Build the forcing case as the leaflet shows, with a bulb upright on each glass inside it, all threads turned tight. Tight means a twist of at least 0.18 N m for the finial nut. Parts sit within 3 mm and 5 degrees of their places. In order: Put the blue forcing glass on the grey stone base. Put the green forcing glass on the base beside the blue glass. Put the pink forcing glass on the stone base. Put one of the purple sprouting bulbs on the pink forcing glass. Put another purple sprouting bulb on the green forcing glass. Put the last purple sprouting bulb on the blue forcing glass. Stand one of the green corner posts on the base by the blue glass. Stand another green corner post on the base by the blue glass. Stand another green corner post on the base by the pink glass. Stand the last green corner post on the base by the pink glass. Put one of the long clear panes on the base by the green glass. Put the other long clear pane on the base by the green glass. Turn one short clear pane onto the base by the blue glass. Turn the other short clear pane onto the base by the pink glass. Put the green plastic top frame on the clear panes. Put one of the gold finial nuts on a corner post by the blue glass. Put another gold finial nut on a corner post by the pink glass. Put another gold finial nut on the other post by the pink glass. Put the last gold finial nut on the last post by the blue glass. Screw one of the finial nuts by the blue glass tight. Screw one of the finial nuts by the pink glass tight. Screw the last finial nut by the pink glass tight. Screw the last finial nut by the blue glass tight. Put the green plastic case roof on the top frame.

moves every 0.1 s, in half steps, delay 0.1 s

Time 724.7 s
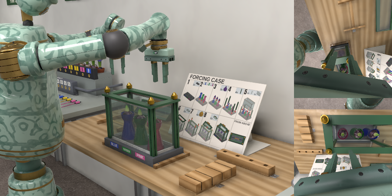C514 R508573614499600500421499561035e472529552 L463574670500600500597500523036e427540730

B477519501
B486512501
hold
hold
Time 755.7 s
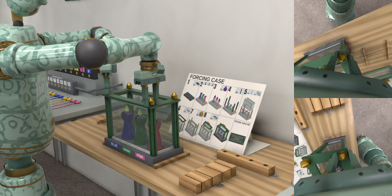C514 R500588586500600499429499429034e458532527 L454590643499600501484499599034e439533713

R498500500500394500500 L500498498500394500500
R500500500500394500500 L500498500502394500500
R498500498500396500500 L498498500502396500500
R500498498500394500500 L498498500502394500500
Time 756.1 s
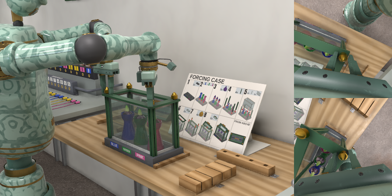C514 R500588586500600499499499400034e458529528 L454589642499600501419499559034e439525713

R498498500500396500500 L498500498500396500500
R498498500500394502500 L500500498500396498500
R500498500500394500500 L498498500502394500500
R500498500502394500500 L498498500502394500500
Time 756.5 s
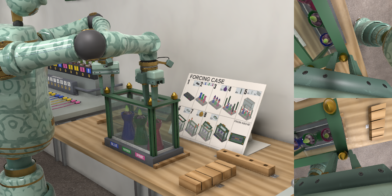C514 R500588586500600499570500429034e458526528 L454590642499600500401499485034e438517711

R498500500500394500500 L500498500500394500500
R498498500500394500500 L498498498500394500500
R498498500500402500500 L498498500502402500500e495470486
R500498500500436500500 L498498500502438500500
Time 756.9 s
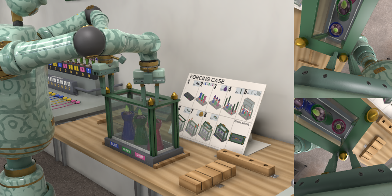C514 R500588586500600500600500499034e457524528 L454589642499600501441500419034e436509708

L500500500500478500500
L500500500
L500500500500500500500
hold
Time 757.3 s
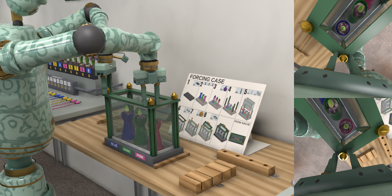C514 R500588586500600500596500527034e457523528 L454590642499600501465501406034e436507707

hold
R498500500500500500484 L498498500500500500485
hold
hold
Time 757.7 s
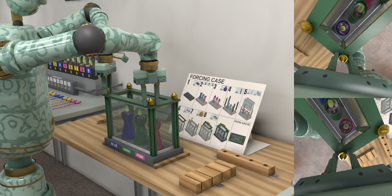C514 R500588586500600500596500527024e457523528 L454589642499600501466501406025e436507707

hold
R498500498500508500493 L500498500500508500493
R498500500500546500500 L498500500500548500500
R500500500500588500500 L498500500498588500500
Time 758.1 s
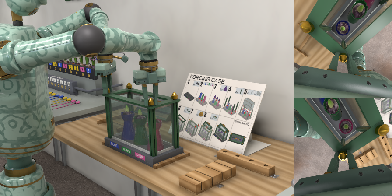C514 R500588586500600500597500525024e457523528 L454589642499600501464501407025e436507707

R500500500500608500500 L500500502498608500500
R500500500500612500500 L500500502498612500500
R498500500502614500500 L500500500500614500500
R498500500500614500500 L498500500500614502500
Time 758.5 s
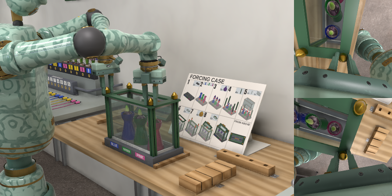C514 R500588586500600500589500455024e458525528 L454589642500600501411500455025e437515710

R498500500500612500500 L498500502500612502500
R500500500500614500504 L500500502498614502500
R500500500500614500500 L500500502498614502500
R498500500500612500500 L500500502500612502500
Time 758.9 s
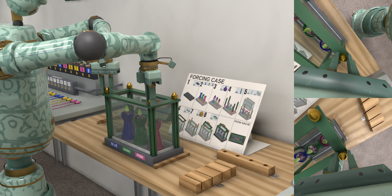C514 R500588586500600500525500403024e458527527 L454589642499600501407499536025e439523712

R498500500500612500500 L500500502500612500500
R498500500500612500500 L500500502500612502500
R498500500500614500500e502524498 L500500502500614502500
R498500500500612500500 L500500502500612500500
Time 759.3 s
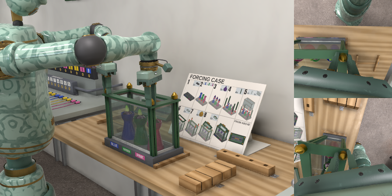C514 R500588586500600500445500417024e458530527 L454589642499600501465499594025e439531713

R500500500500614500500 L500502502500612500504
R500500500500612500500 L500502502500612500500
R498500502500612500500 L498502502500612502500
R498500502500612498500 L498502502500612502504
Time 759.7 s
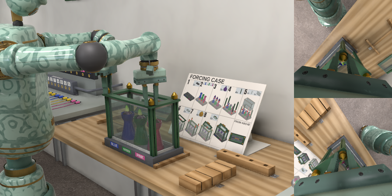C514 R500588586500600500401500485024e458535527 L454589642500600501546499589024e440539713

R498500502500612498500 L498502504500614502500e500546494
R500500502502606500500 L500502504500606502500
R500500502502566500500 L500502504500566502500
R500500502500524500510 L500502504500524500511
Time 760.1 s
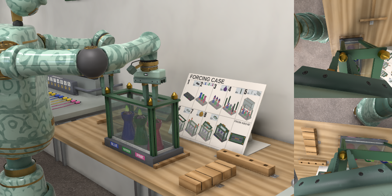C514 R500588586500600500421500562024e458539527 L454589642500600501596500528023e440548712

R498500500500504500500
L498502502500500502500
hold
R500498500500492500500 L498500498500492500500
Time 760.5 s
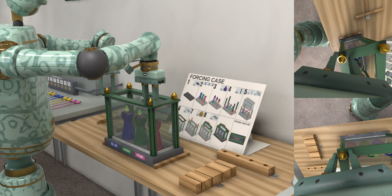C514 R500588586500600500429500570034e458539527 L455590643500600501599500517035e440549712

R500500500500456500500 L498500498500456500500
R500500500500418500500 L498498500500418500500
R498498500500400500500 L498498500500398500500
R498498500500396500500 L498498500500394498500
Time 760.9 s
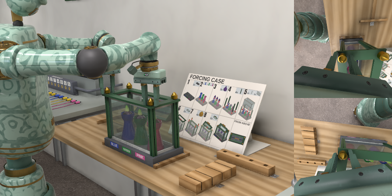C514 R500588586500600500410500544034e458538527 L454590642499600501589500546034e440546712

R498498500500394500500 L500498500502394498500e500468502
R500498500500394498500 L500498500502394500500
R500500500500394498500 L498500498500394500500
R498500500498394500500 L498500500500394498500
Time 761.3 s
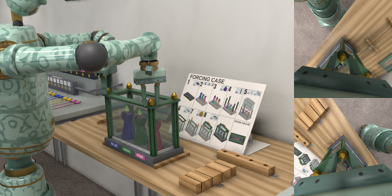C514 R500588586500600500405500468034e458534527 L454590642499600502530499595034e440538713

R498500500498394500500 L498498500500394498500
R500498500500394500500 L500498500500396500500
R500498500500394500500 L500500500500394500500
R498498500500396500500 L498500498502396500500
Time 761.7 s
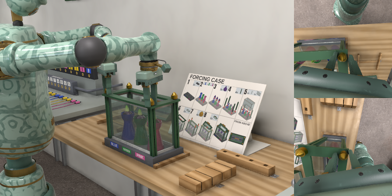C514 R500588586500600500456500410034e458530527 L454590643500600501453499588034e439530713

R498500500500394500500 L498498498502394500500
R498500500500394500500 L500498500500394500500
R500500500500394500500 L500498500500396500500
R500500500500402500500 L498498500500402500500
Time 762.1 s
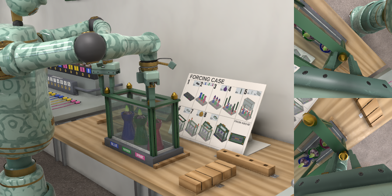C514 R500588586500600500532500405034e458527527 L454590642499600501404499529034e439522712

R498500498500438500500 L498498498500438500500
R500498498500478500500 L500500500500478500500
L500500500
hold
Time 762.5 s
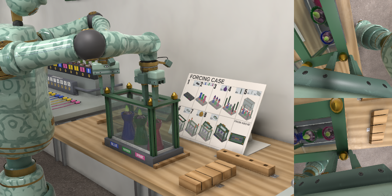C514 R500588586500600500572500430034e458526528 L454590642499600501402499483034e438517711

hold
R498500500
hold
R498500500
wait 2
R498500500500500500485 L500498500500500500485
hold
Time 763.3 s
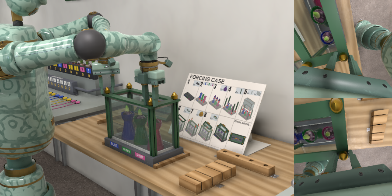C514 R500588586500600500571500430034e458526528 L454590642499600501401499483034e438517711

hold
hold
R498500500500512500500 L498500500500512500500
R498500500500532500494 L498500500500532500495
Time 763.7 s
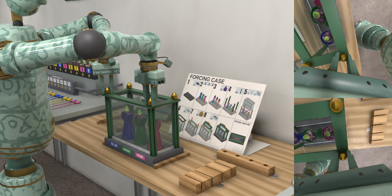C514 R500588586500600500571500429024e458526527 L454590642499600501401499484024e438517711

R500500500500546500500 L500500500500548500500
R500500500500552500500 L500500500500554500500
R500500500500554500500 L498500500500552500500
R498500500500554500500 L498500500500552500500
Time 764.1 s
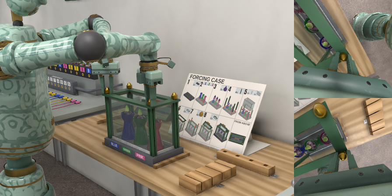C514 R500588586500600500543500410024e458527527 L454590642499600501402499519023e438520711

R498500500500552500500 L498500500500554500500
R498500500500552500500 L498500500500552500500
R498500500500554500500 L498500500500552500500
R498500500500554500500 L498500500498554502500
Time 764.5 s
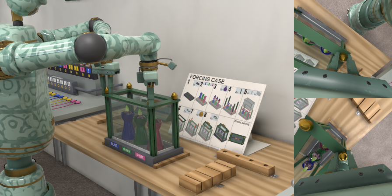C514 R500588586500600500505500400023e458528527 L454590642500600501416499555023e439524712

R498500500500546500500 L498500500498546502500
R498500502500532500500 L498500500500530500500
R498500500500522500500 L498500500500520500500
R498500500500518500500 L498500502500518500500
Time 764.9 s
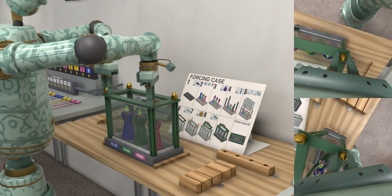C514 R500588586500600500476500403023e458529527 L455590642500600501436499576023e439527713

R498500502500518500500 L498500502500518500500
R498500502500518500500 L498500502500518500500
R498500502500518500500 L498500502500518500500
R498500500500518500500 L498500502500518500500
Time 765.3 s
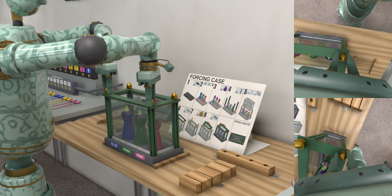C514 R500588586500600500464500407023e458530527 L455590642500600501446499584023e439529713

R498500500500520500500 L498500502500518500500
R498500502500520500500 L498500502500518500500
R498500502500518500500 L498500502500518500500
R498500502500518500500 L496500502500518500500
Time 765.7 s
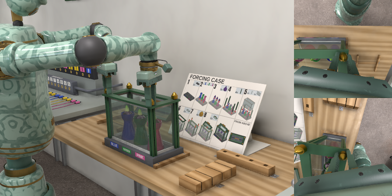C514 R500588586500600500452500412023e458530527 L455590642500600501458499591023e439530713

R498498502500496500500 L498500502500496500500
hold
hold
hold
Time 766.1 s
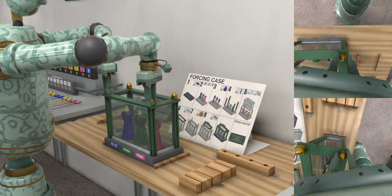C514 R500588586500600500451500413023e458530527 L455590642500600501459499591023e439530713

hold
L498500502500520500500
L498500502500542500500
L498500502500552500500
L498500502500552500500
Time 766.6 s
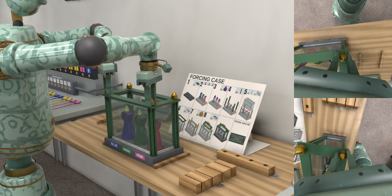C514 R500588586500600500452500412023e458530527 L455590642500600501472499596023e439531713

L498500502500540500500
L498500502500496500500
hold
hold
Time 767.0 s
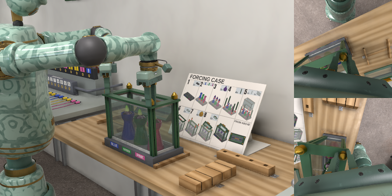C514 R500588586500600500452500412023e458530527 L455590642500600501493499600024e440533713

hold
hold
R498498502500528500500 L498498502500526500500
R498498502500556500500 L498500502500554500500
R498498502500568500500 L498500502500566500500
